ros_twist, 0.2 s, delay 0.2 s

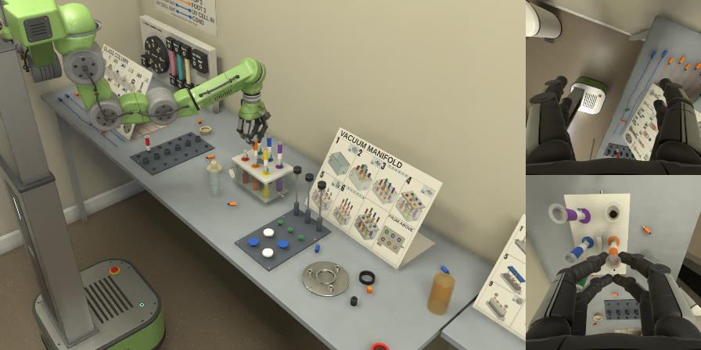R 557 -360 219, 0 0 -100, -100 -3 0, 11, tips 19 -13 147, 18 14 147, -18 6 145, -18 -8 145. L 122 686 285, 0 -1 -100, 95 32 0, 126, tips 18 74 147, 18 -74 147, -18 -74 147, -18 74 147. Base. Camera -418 -1652 1204, 51 64 -58, 78 -62 0

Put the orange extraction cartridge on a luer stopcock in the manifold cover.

right_twist: {linear: {x: -0.001, y: 0.002, z: -0.030}, angular: {x: 0.00, y: 0.00, z: 0.00}}
right_gripper: {position: 0.000}
right_thumb: {thumb_x: 0.000, thumb_y: 0.000, thumb_z: 0.000}
right_index: {index_x: 0.000, index_y: 0.000, index_z: 0.000}
right_middle: {middle_x: 0.000, middle_y: 0.000, middle_z: 0.000}
right_ring: {ring_x: 0.000, ring_y: 0.000, ring_z: 0.000}
left_twist: {linear: {x: 0.000, y: 0.000, z: 0.000}, angular: {x: 0.00, y: 0.00, z: 0.00}}
left_gripper: {position: 0.126}
left_thumb: {thumb_x: 0.000, thumb_y: 0.000, thumb_z: 0.000}
left_index: {index_x: 0.000, index_y: 0.000, index_z: 0.000}
left_middle: {middle_x: 0.000, middle_y: 0.000, middle_z: 0.000}
left_ring: {ring_x: 0.000, ring_y: 0.000, ring_z: 0.000}
cmd_vel: {linear: {x: 0.000, y: 0.000}, angular: {z: 0.00}}
